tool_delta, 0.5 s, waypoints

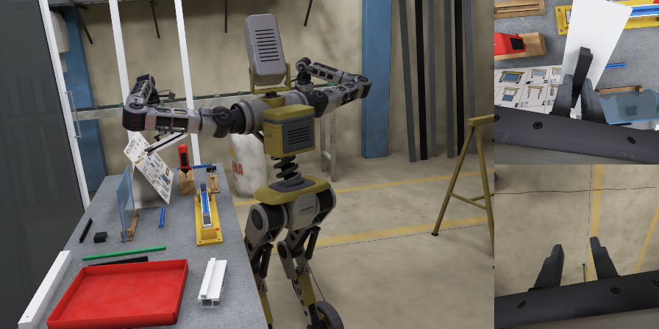R 260 373 2066, 2 97 25, -35 -23 91, 37. L -378 365 1663, 20 98 -3, -17 0 -99, 13. Base. Camera 1436, -2 31 95, 100 8 0

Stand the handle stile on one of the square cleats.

R501501500 L500501499500501499487 B500500656
